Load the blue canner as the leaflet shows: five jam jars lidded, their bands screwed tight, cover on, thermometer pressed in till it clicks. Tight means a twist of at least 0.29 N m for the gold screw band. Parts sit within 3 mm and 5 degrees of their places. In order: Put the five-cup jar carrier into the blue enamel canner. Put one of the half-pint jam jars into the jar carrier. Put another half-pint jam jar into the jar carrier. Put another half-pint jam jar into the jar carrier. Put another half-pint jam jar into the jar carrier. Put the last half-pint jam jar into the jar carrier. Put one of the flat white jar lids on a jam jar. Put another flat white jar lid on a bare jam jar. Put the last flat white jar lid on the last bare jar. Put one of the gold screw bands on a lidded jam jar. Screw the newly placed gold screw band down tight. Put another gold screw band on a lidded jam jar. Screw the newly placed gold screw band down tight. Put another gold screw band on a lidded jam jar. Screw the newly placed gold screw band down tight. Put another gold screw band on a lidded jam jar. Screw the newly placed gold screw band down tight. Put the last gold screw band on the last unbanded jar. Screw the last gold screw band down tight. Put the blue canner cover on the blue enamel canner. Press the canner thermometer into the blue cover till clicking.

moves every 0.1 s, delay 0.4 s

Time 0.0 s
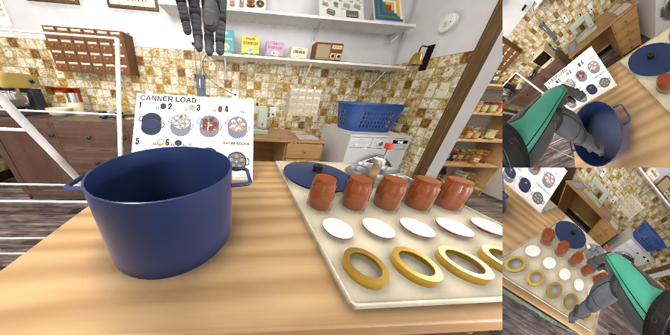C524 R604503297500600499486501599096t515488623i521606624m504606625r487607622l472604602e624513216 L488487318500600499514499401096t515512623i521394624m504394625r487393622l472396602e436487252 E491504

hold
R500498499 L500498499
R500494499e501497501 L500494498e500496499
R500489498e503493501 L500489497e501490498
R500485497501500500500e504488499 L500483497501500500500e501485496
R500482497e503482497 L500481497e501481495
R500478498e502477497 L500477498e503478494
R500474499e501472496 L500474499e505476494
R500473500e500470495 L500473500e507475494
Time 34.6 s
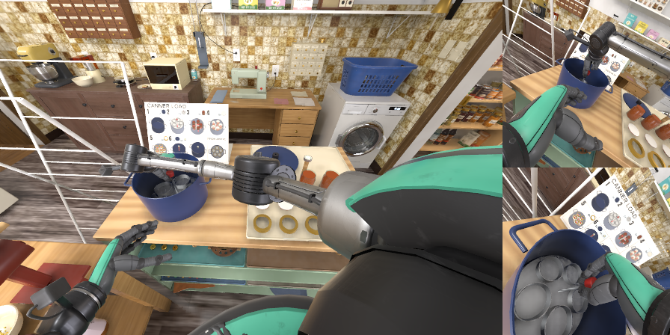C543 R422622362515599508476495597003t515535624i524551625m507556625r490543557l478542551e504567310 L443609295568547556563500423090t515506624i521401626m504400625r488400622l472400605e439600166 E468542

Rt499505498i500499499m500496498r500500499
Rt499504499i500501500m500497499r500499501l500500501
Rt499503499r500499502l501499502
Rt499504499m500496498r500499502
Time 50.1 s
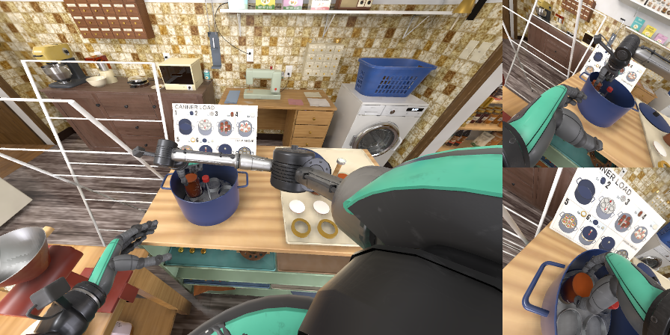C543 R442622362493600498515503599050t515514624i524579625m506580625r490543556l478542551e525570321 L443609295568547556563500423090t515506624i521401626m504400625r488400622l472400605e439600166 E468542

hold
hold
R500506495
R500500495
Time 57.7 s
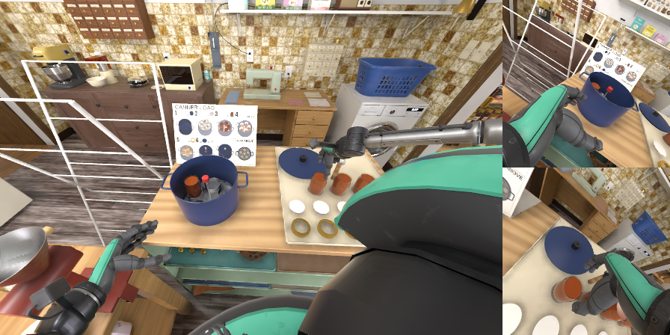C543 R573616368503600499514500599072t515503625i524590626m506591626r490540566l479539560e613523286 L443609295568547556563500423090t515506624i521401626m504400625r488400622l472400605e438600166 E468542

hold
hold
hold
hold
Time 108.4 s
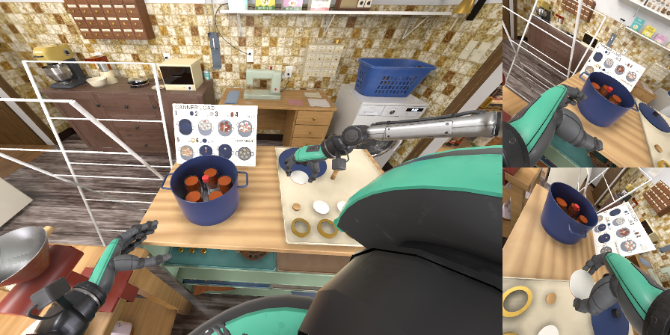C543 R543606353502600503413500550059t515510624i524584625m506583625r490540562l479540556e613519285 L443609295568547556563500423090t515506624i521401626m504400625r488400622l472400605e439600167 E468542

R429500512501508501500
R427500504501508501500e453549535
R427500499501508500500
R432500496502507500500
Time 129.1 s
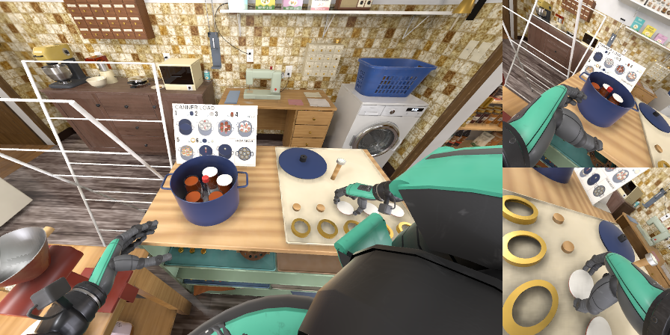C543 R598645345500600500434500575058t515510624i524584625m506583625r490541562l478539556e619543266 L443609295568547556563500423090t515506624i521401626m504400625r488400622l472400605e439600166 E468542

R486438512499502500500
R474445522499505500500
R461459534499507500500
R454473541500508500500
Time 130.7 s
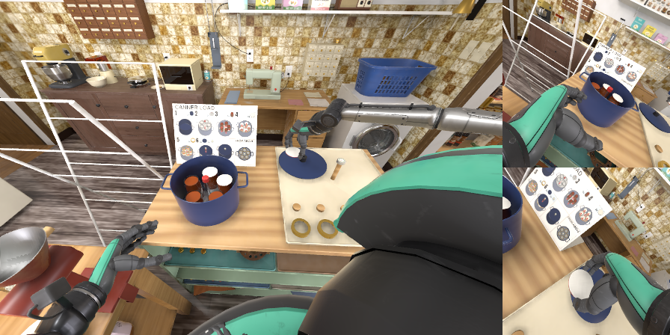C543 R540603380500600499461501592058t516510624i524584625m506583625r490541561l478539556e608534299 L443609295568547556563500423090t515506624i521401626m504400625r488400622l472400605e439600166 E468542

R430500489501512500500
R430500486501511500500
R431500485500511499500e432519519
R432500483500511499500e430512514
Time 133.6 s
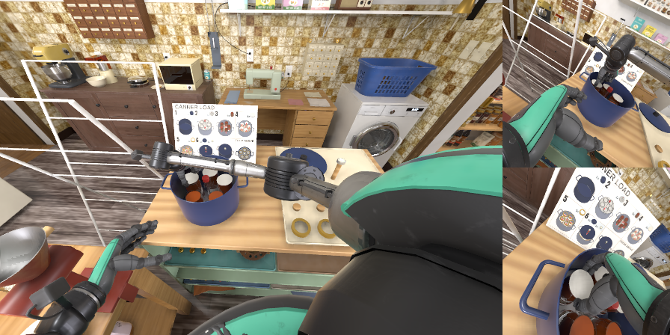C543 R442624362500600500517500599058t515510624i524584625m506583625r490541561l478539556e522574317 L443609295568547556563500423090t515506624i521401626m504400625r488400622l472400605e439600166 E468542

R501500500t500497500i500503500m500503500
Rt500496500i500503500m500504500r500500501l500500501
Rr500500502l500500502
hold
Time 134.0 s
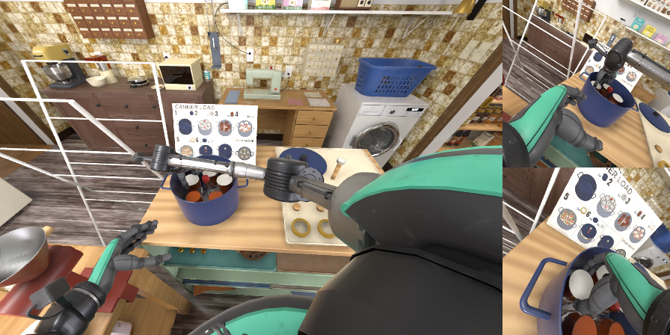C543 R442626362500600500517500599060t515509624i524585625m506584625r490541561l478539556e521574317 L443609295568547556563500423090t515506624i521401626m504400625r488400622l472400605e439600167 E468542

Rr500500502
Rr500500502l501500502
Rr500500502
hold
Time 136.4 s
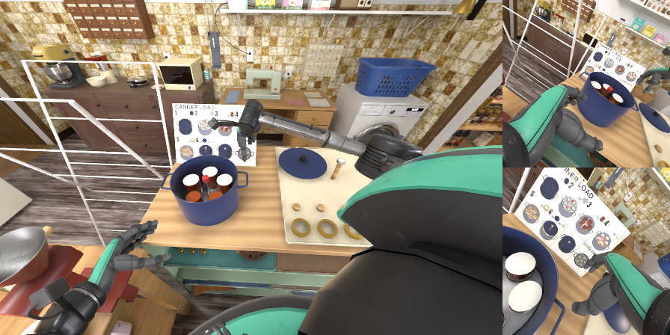C543 R497602379500600501484499599072t515503624i524590625m506590625r490540566l479539559e577562321 L443609295568547556563500423090t515506624i521401626m504400625r488400622l472400605e439600166 E468542

R572500497499488500500
R572500491499488500500e524447463
R571500486500488500500e518453462
R570500481500488500500e513462463
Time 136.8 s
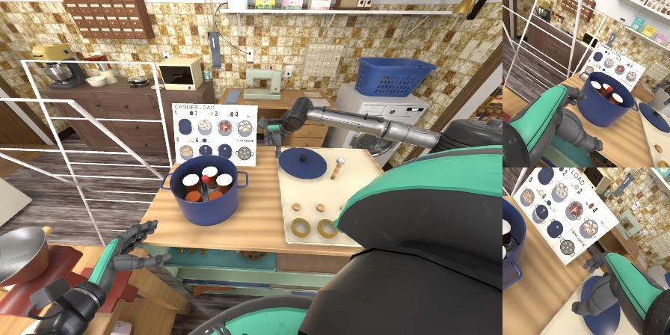C543 R523602382500600501468499595072t515503624i524590625m506590625r490540566l479539559e599547309 L443609295568547556563500423090t515506624i521401626m504400625r488400622l472400605e438600166 E468542

R569500477499488500500e512475462
R567500472499489500500e513489460
R565501468499489501500
R563502464499489501500
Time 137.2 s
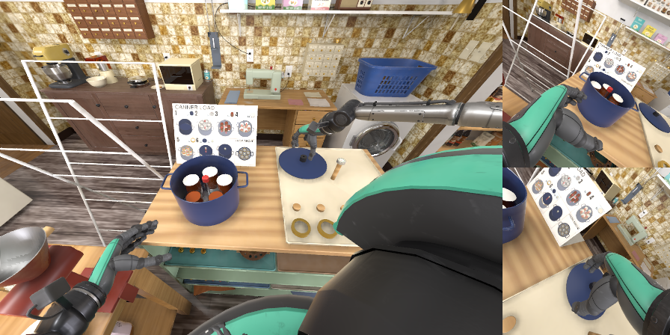C543 R552602379500600500453500588072t515503624i524590625m506590625r490540566l479539559e610526293 L443609295568547556563500423090t515506624i521401626m504400625r488400622l472400605e439600166 E468542

R562502462499489500500
R561504462498488500500
R560508462498488500500
R555521465498489500500
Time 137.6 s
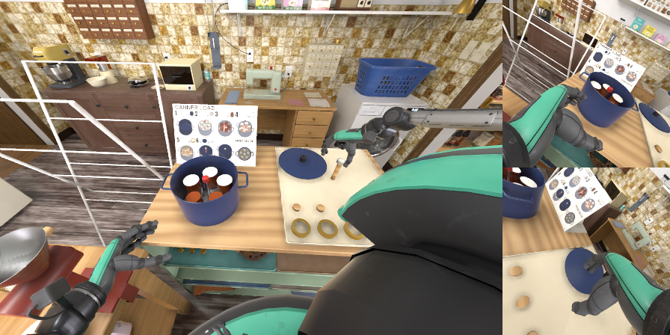C543 R583602367500600501439499579072t515503624i524590625m506590625r490540566l479539559e616519277 L443609295568547556563500423090t515506624i521401626m504400625r488400622l472400605e439600167 E468542

R549535470499491500500
R535552479499493500500
R522562487499496500500
R509563495e500533515
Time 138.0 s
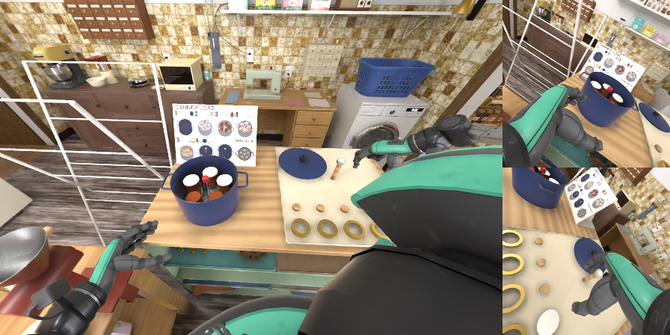C543 R605603354500600501429499570072t515503624i524590625m506590625r490540566l479539559e619524262 L443609295568547556563500423090t515506624i521401626m504400625r488400622l472400605e439600167 E468542

R503555499500499499500e498532515 Le500501499
R499541500e497523511
R499526500e498518507
R499512500
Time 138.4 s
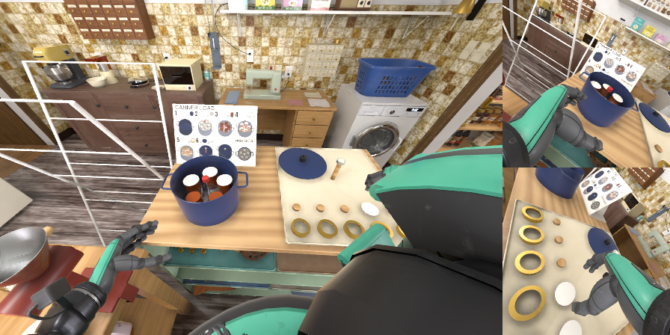C543 R621626344499600500422499563072t515503624i524590625m506590625r490540566l479539559e620535262 L443609295568547556563500423090t515506624i521401626m504400625r488400622l472400605e438600167 E468542

hold
hold
hold
R500500500
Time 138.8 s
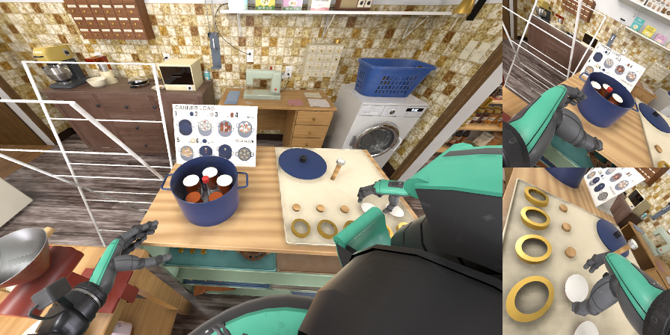C543 R621640344500600500422499562072t515503624i524590625m506590625r490540566l479539559e619546267 L443609295568547556563500423090t515506624i521401626m504400625r488400622l472400605e438600166 E468542

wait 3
R501505501
R502511501
R502513501e498513505
R501511501e498514502
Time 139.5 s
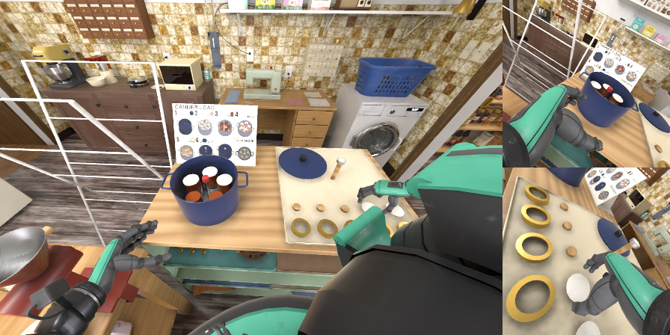C543 R621641344500600500422500562072t515503624i524590625m506590625r490540566l479539559e619546267 L443609295568547556563500423090t515506624i521401626m504400625r488400622l472400605e438600167 E468542

Re499508501
hold
hold
R500500500t500503500i500497500m500497500
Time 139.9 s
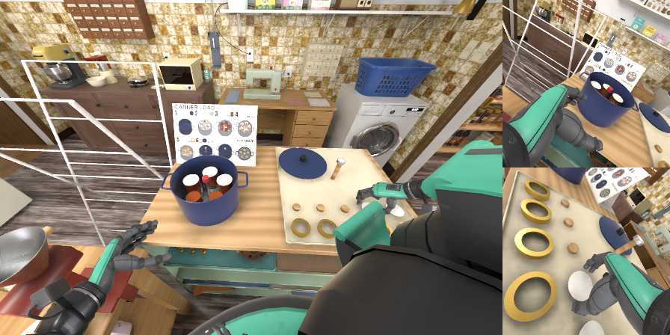C543 R622645344500600500422500562072t515503624i524590625m506590625r490540566l479539559e618549268 L443609295568547556563500423090t515506624i521401626m504400625r488400622l472400605e439600166 E468542

Rt500505500i500495500m500495500
Ri500495500m500495500
Rt500505500i500495500m500495500
Rt500504500i500495500m500496500
Rt499500500i500499500m501500500
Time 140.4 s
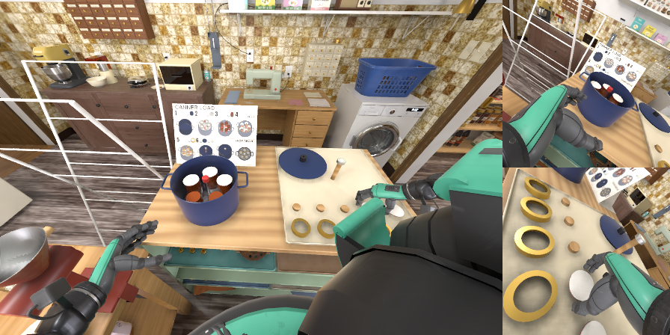C543 R622646344500600500422500562071t515503624i524590625m506590625r490540566l479539559e618551268 L443609295568547556563500423090t515506624i521401626m504400625r488400622l472400605e439600167 E468542

Rt500503500i500499500m500499500r500500499l500500499
Rr500501498l500500498
Rt501504500i499498500m500498500r500500497
Rr500500497l500500498
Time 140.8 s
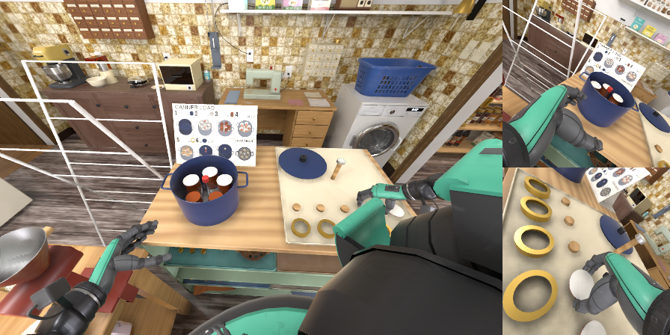C543 R622646344500600500422500562060t515509624i524584625m506584625r490540566l479539559e618551268 L443609295568547556563500423090t515506624i521401626m504400625r488400622l472400605e438600166 E468542

Ri500497500m500498500r500500498
Rt500504500
Rr500501499
R500498500
R500490500
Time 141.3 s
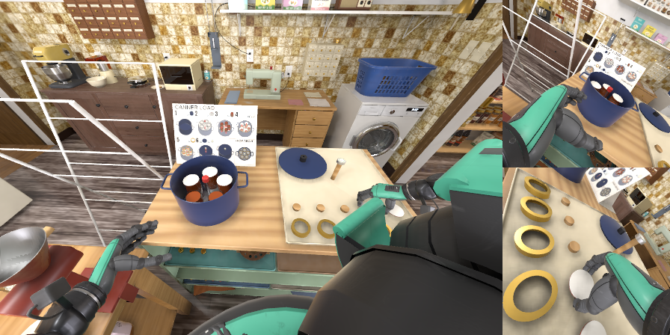C543 R622646344500600500422500562059t515509624i524584625m506583625r490540563l478539557e618551268 L443609295568547556563500423090t515506624i521401626m504400625r488400622l472400605e438600166 E468542

R500480499
R500466499
R499453500
R498441499
R493434499
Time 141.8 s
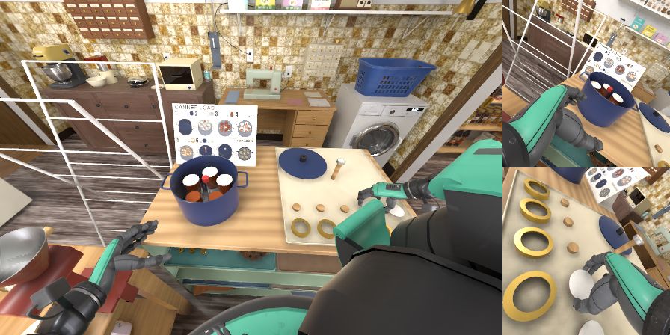C543 R622644344500600500422500562058t515509624i524583625m506583625r490541562l478539556e618551268 L443609295568547556563500423090t515506624i521401626m504400625r488400622l472400605e438600166 E468542

R477437500
R459447501499499501500
R443463502499498500500
R433476502499497500500
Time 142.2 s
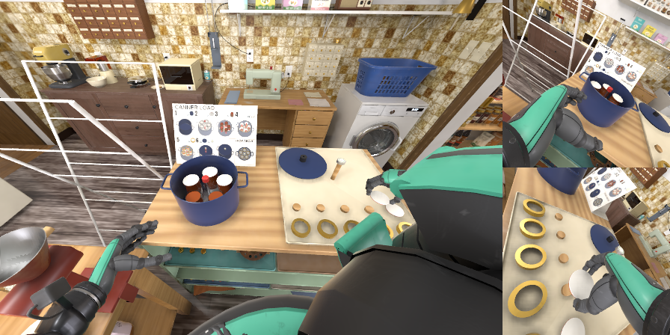C543 R622627344500600501422500562058t515509624i524583625m506583625r490541562l478539556e620542261 L443609295568547556563500423090t515506624i521401626m504400625r488400622l472400605e438600166 E468542

R428488502500497501500
R427495502
R427499502500498501500
R427499501500497500500
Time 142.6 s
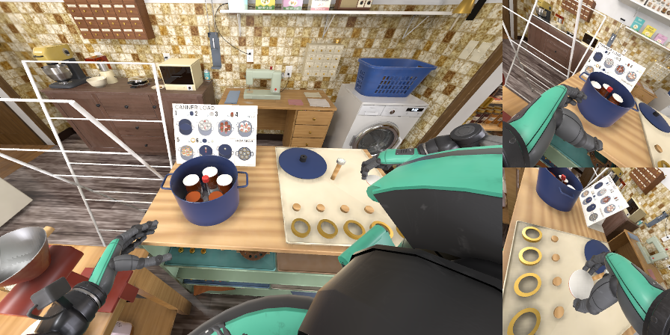C543 R604605345501600500421501561058t515509624i524583625m506583625r490541562l478539556e620532254 L443609295568547556563500423090t515506624i521401626m504400625r488400622l472400605e438600167 E468542

R427499502
R427500502501498501500
R427500502501498501500
R427500501500498501500
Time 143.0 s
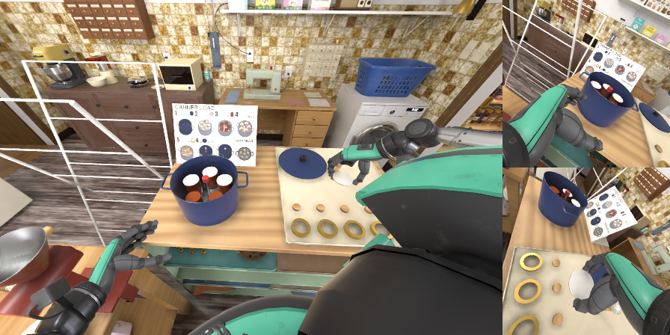C543 R574603345500600500419501558058t515509624i524583625m506583625r490541562l478539556e619526258 L443609295568547556563500423090t515506624i521401626m504400625r488400622l472400605e438600167 E468542

R427500502500498501500
R427499502501498501500
R427499502501498500500
R427499502
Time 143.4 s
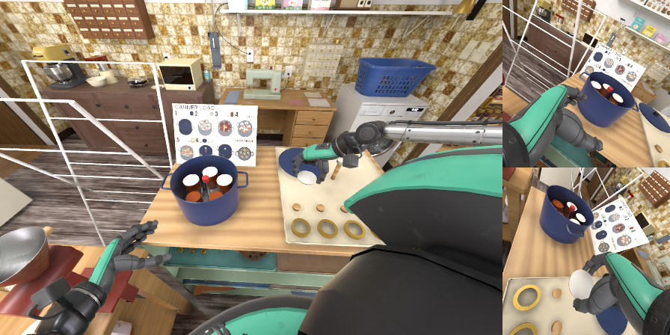C543 R545603346501600500417501555058t515509624i524583625m506583625r490541562l478539556e617523273 L443609295568547556563500423090t515506624i521401626m504400625r488400622l472400605e439600167 E468542

R427499502501499501500
R427499502501498501500
R428499502e446534545
R428500502500498500500
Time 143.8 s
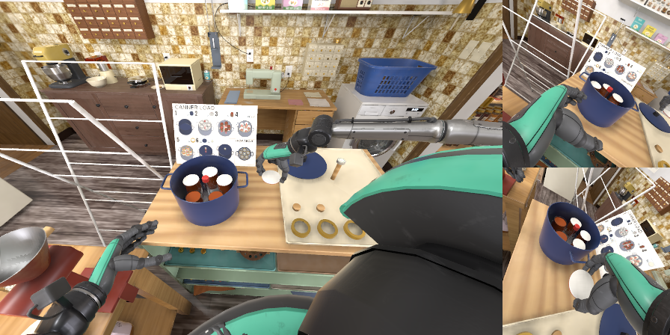C543 R518603346500600500415501553058t515509624i524583625m506583625r490541562l478539556e610533295 L443609295568547556563500423090t515506624i521401626m504400625r488400622l472400605e439600166 E468542

R427500502500498500500
R429500501500498500500
R435499501501498500500
R444500501501498500500
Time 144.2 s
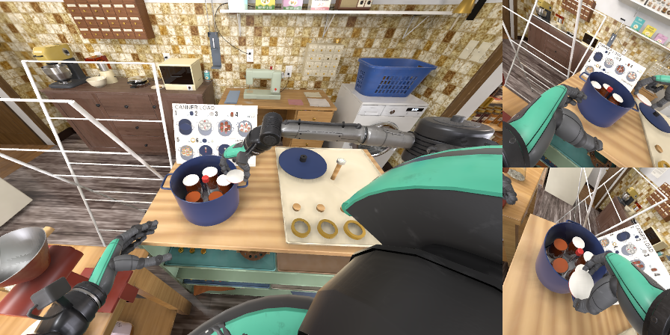C543 R485603347500600500414500550058t515509624i524583625m506583625r490541562l478539556e592549315 L443609295568547556563500423090t515506624i521401626m504400625r488400622l472400605e439600166 E468542

R458501501
R473501501501499500500
R488500501
R497500501
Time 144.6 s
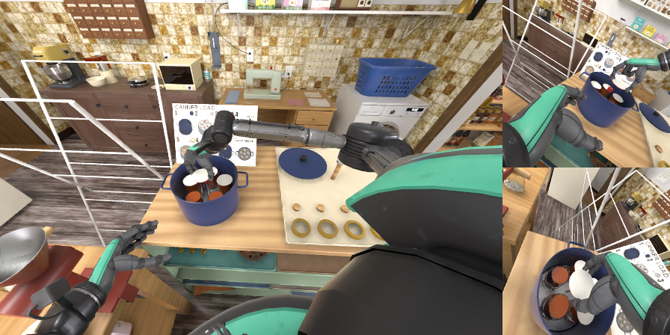C543 R457603347500600499412501547058t515509624i524583625m506583625r490541562l478539556e566558326 L443609295568547556563500423090t515506624i521401626m504400625r488400622l472400605e439600166 E468542

hold
hold
hold
hold
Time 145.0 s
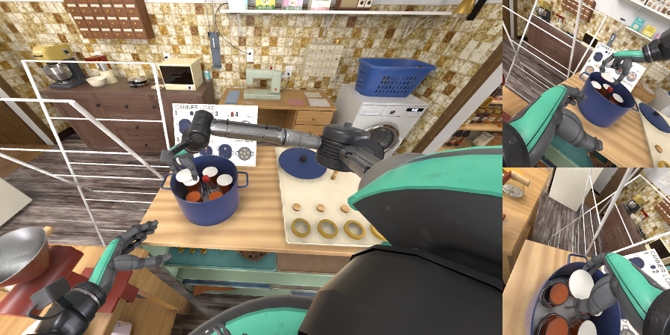C543 R447603347500600500411500546058t515509624i524583625m506583625r490541562l478539556e553560328 L443609295568547556563500423090t515506624i521401626m504400625r488400622l472400605e439600166 E468542

hold
R501507498e502499500
R502515495
R504526492
R505534490
R504536492
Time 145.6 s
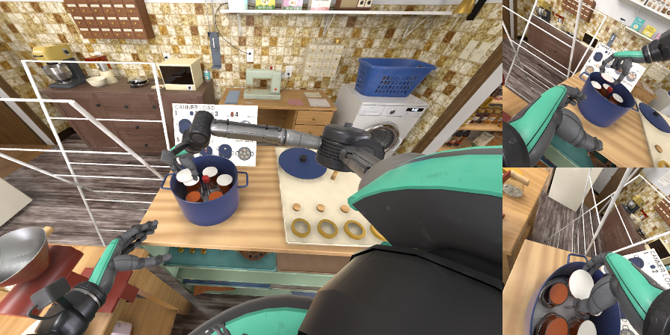C543 R447603348500600500411500546058t515509624i524583625m506583625r490541562l478539556e553560328 L443609295568547556563500423090t515506624i521401626m504400625r488400622l472400605e439600166 E468542

R502534494
R501526497
R501518499
R500511500
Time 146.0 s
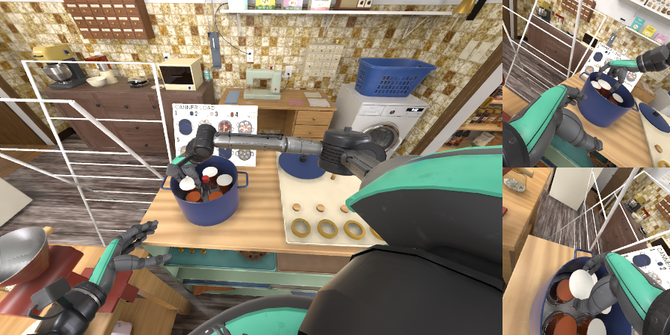C543 R448613345500600500411500546058t515509624i524583625m506583625r490541562l478539556e555563327 L443609295568547556563500423090t515506624i521401626m504400625r488400622l472400605e439600166 E468542

R500508500t501503500i499498500
R500504500t500501500i500499500m500499500
Rt500499500i500501500m500501500
Rt500499500i500502500m500502500
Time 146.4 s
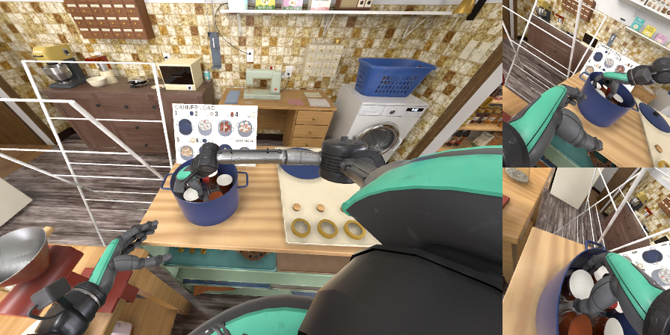C543 R449623343500600500411500546058t515509624i524583625m506583625r490541562l478539556e555567325 L443609295568547556563500423090t515506624i521401626m504400625r488400622l472400605e439600166 E468542

Rt500498500i500502500m500503500
Rt500497500i500503500m500503500
Ri500504500m500504500r500500501l500500501
Ri500503500r500500502l500500502
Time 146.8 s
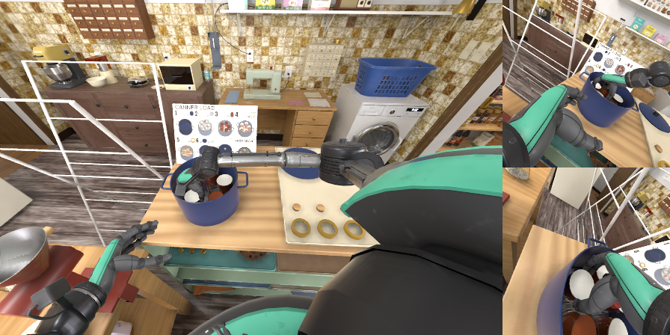C543 R449626343500600500411500546059t515509624i524584625m506583625r490541562l478539556e555568325 L443609295568547556563500423090t515506624i521401626m504400625r488400622l472400605e439600167 E468542

Rr500499503
Rr500500502
Rr500500502l501500501
Rr500500502l501500501
hold
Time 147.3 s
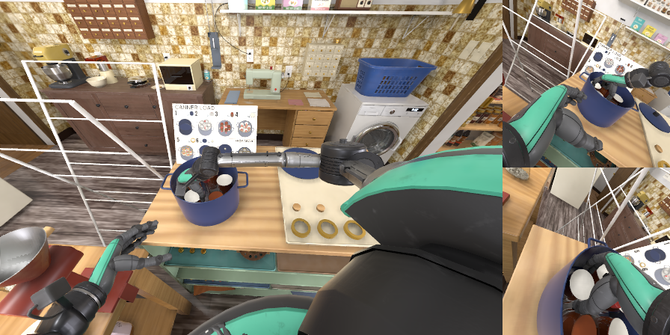C543 R449626343500600500411500546067t515506624i524588625m506588625r490541563l478539558e555568325 L443609295568547556563500423090t515506624i521401626m504400625r488400622l472400605e439600166 E468542

R500498500
R500490500
R500478500
R501462500e504484507
R506452501500502500500e507479508
R524453505500508500500
R544462510500514500500t500498500i500502500m500502500
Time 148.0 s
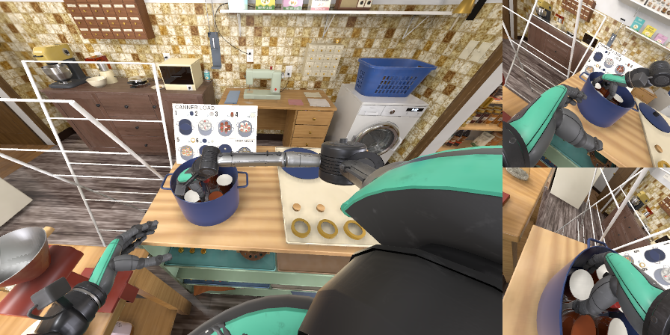C543 R449625343500600500411500546068t515505624i524588625m506588625r490540566l479539559e555568325 L443609295568547556563500423090t515506624i521401626m504400625r488400622l472400605e439600166 E468542

R560478514499518500500
R567492515499520500500
R570500515499521500500
R570501515500521500500
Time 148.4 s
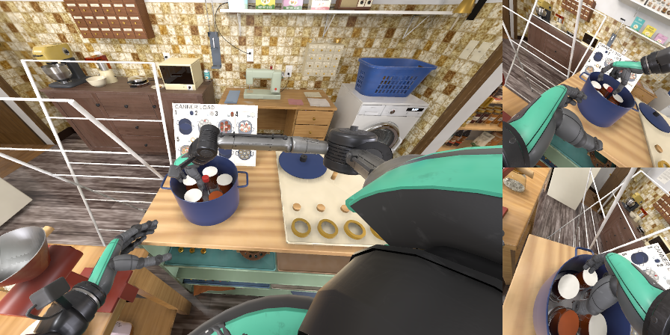C543 R453608344500600501414500550068t515505624i524588625m506588625r490540566l479539559e560560327 L443609295568547556563500423090t515506624i521401626m504400625r488400622l472400605e439600166 E468542

R570501515500522499500
R570501515500522499500
R570501513499522500500
R571500510499522500500
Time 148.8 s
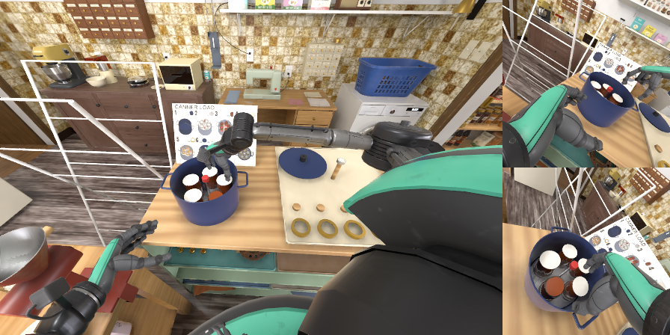C543 R478602350499600500430499571071t515504624i524590625m506590625r490540566l479539559e580554321 L443609295568547556563500423090t515506624i521401626m504400625r488400622l472400605e438600166 E468542

R571500507500522500500
R571500505500521499500
R571500503500521499500e521469460
R571500501499522499500e518473459
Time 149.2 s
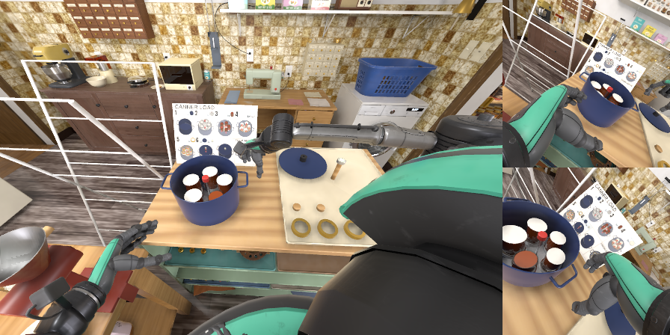C543 R503602355500600501452499587071t515504624i524590625m506590625r490540566l479539559e600544309 L443609295568547556563500423090t515506624i521401626m504400625r488400622l472400605e439600166 E468542

R570500499500522500500e514475459
R570501496500522500500
R571500494500521500500
R571500492499521500500
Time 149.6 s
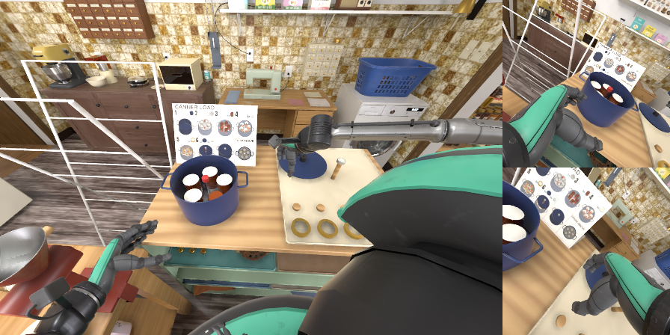C543 R535602358500600500484500599071t515504624i524590625m506590625r490540566l479539559e611530293 L443609295568547556563500423090t515506624i521401626m504400625r488400622l472400605e438600167 E468542

R570500491499521499500
R570500490500522499500
R569500488500522500500e499490472
R569500487500522500500e499492475
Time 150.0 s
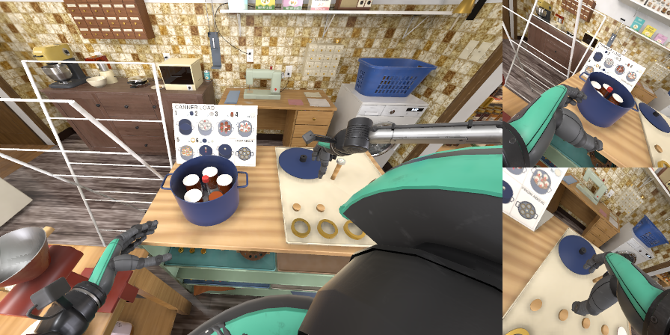C543 R560602357499600501512499599071t515504624i524590625m506590625r490540566l479539559e616520276 L443609295568547556563500423090t515506624i521401626m504400625r488400622l472400605e438600166 E468542

R569500487499521500500e498493480
R569500487499521499500
R569503487500521499500
R568508488500521499500
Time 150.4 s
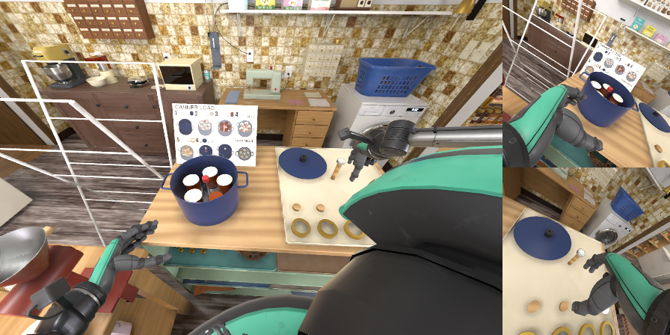C543 R589602353500600501541500591071t515504624i524590625m506590625r490540566l479539559e616513263 L443609295568547556563500423090t515506624i521401626m504400625r488400622l472400605e439600167 E468542

R562521489500519500500
R554536490500517500500
R538552493500512500500
R523561497500507499500
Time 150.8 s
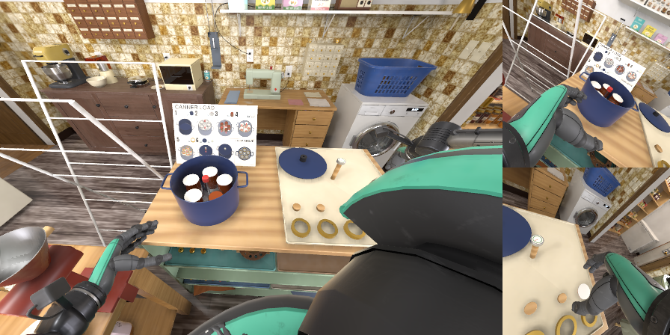C543 R617602348500600500566500575071t515504624i524590625m506590625r490540566l479539559e615511256 L443609295568547556563500423090t515506624i521401626m504400625r488400622l472400605e438600167 E468542

R509561500
R501554501
R497540501
R497527501e500517513
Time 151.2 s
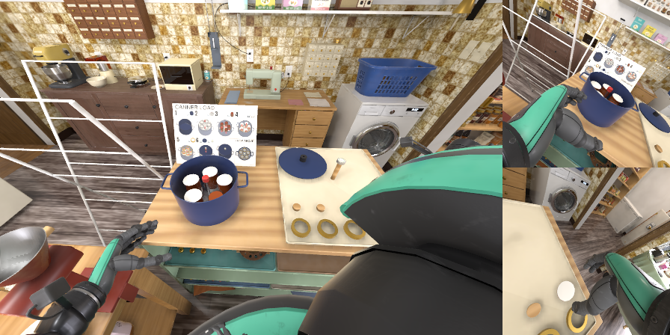C543 R643616343499600500584501554071t515504624i524590625m506590625r490540566l479539559e617516261 L443609295568547556563500423090t515506624i521401626m504400625r488400622l472400605e438600167 E468542

R498513501
hold
hold
hold
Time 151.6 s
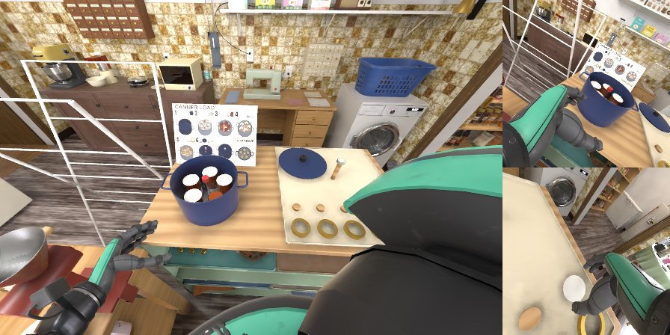C543 R646638342500600500585500552071t515504624i524590625m506590625r490540566l479539559e618527272 L443609295568547556563500423090t515506624i521401626m504400625r488400622l472400605e438600166 E468542

R500500500
hold
hold
hold
R502505499
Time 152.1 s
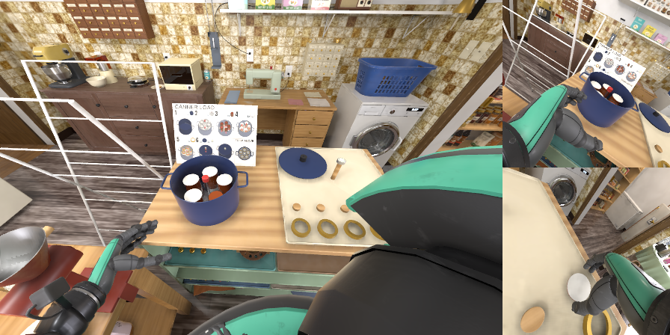C543 R646641343500600500585500552071t515504624i524590625m506590625r490540566l479539559e618529274 L443609295568547556563500423090t515506624i521401626m504400625r488400622l472400605e439600166 E468542

R503511498
R503513499
R502512499
R501507500
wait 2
